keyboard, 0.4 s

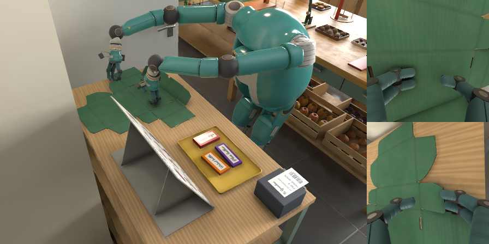R -327 850 1290, -6 84 -53, -54 42 73, 47, tips 0 -31 130, 12 30 131, -12 36 132. L -153 874 1202, -22 94 28, -55 -35 75, 44, tips 0 31 130, 12 -30 131, -12 -30 131. Base. Camera 888, 1 65 76, 100 -2 0

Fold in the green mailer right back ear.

R> d10 r21 s11 k4 q2 l2 x7 middle 0 -4 -1 L> z7
